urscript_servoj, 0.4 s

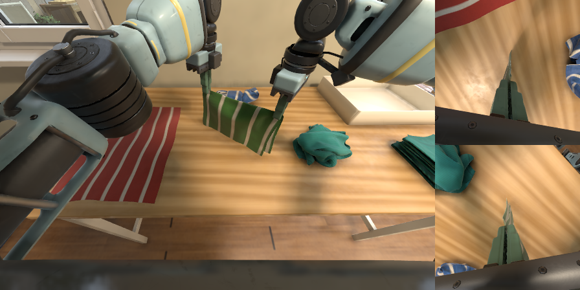R joints 131 35 -83 94 99 -101 9, 531 -167 1000, 1 1 -100, -79 61 0, 2. L joints 132 -12 -86 15 91 -101 -96, 667 38 997, 0 1 -100, 83 -56 0, 2. Torso joints 353. Base. Head 0 50. Camera 209 0 1249, 64 0 -77, 0 -100 0
servoj([2.2919, 0.6043, -1.4553, 1.6470, 1.7354, -1.7676, 0.1575]) # right
rq_move(250) # right
servoj([2.3009, -0.2145, -1.4986, 0.2665, 1.5842, -1.7607, -1.6747]) # left
rq_move(250) # left
set_torso([0.353])
set_base([0.000, 0.000, 0.0000])
set_head([0.0018, 0.8743])

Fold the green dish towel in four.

servoj([2.2978, 0.6244, -1.4957, 1.7298, 1.6119, -1.7481, 0.1778]) # right
rq_move(255) # right
servoj([2.2611, -0.0363, -1.4791, 0.6437, 1.5809, -1.6013, -1.5029]) # left
rq_move(255) # left
set_torso([0.356])
set_base([0.000, 0.000, -0.0001])
set_head([0.0030, 0.8739])
